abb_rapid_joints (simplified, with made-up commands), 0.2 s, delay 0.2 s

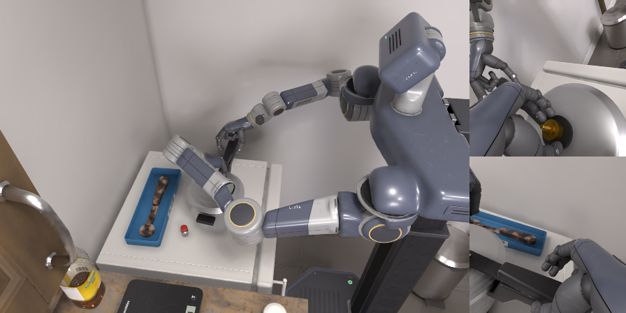R joints 79 70 -98 113 47 -44 56, 502 -231 1004, 19 35 -92, 98 -11 17, 44, tips 15 17 125, 23 76 125, 7 76 125, -10 40 66, -21 39 60. L joints 1 81 -77 42 111 -89 -86, 521 -55 1014, 1 1 -100, 58 81 1, 36, tips 14 -21 124, 24 -72 125, 6 -73 125, -10 -41 59, -22 -40 54. Torso joints 638. Base. Camera 312 736 1894, 13 -72 -68, -99 -15 -2
T_ROB_R: MoveAbsJ [79.3,69.7,-97.8,113.4,46.6,-44.1,56.3], v10, fine, tool0;
T_ROB_R: g_MoveTo 44.2;
T_ROB_R: Set_thumb [14.6,17.0,124.7];
T_ROB_R: Set_index [23.3,76.3,125.2];
T_ROB_R: Set_middle [6.6,76.0,125.3];
T_ROB_R: Set_ring [-9.8,40.2,65.8];
T_ROB_R: Set_little [-21.4,39.3,59.7];
T_ROB_L: MoveAbsJ [1.4,81.2,-77.2,42.5,110.8,-88.7,-85.5], v10, fine, tool0;
T_ROB_L: g_MoveTo 36.1;
T_ROB_L: Set_thumb [14.4,-21.2,123.8];
T_ROB_L: Set_index [23.6,-71.8,124.9];
T_ROB_L: Set_middle [5.8,-72.9,125.2];
T_ROB_L: Set_ring [-9.9,-41.3,58.8];
T_ROB_L: Set_little [-22.1,-40.3,53.9];
Set_torso [638.5];
Set_base [0.0,0.0,0.0];

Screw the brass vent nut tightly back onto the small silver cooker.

T_ROB_R: MoveAbsJ [79.3,69.8,-97.8,113.3,46.7,-44.0,56.1], v10, fine, tool0;
T_ROB_R: Set_thumb [14.7,17.1,124.7];
T_ROB_R: Set_index [23.3,76.4,125.9];
T_ROB_R: Set_middle [6.5,76.4,125.2];
T_ROB_R: Set_ring [-9.9,40.4,65.4];
T_ROB_R: Set_little [-21.3,39.3,59.4];
T_ROB_L: MoveAbsJ [17.2,80.5,-84.5,72.3,97.7,-59.7,-32.3], v600, fine, tool0;
T_ROB_L: g_MoveTo 37.6;
T_ROB_L: Set_thumb [14.9,-20.4,124.0];
T_ROB_L: Set_index [23.6,-72.0,124.8];
T_ROB_L: Set_middle [5.8,-73.3,125.2];
T_ROB_L: Set_ring [-9.9,-41.0,64.0];
T_ROB_L: Set_little [-21.7,-39.7,57.9];
Set_base [0.1,0.1,0.0];
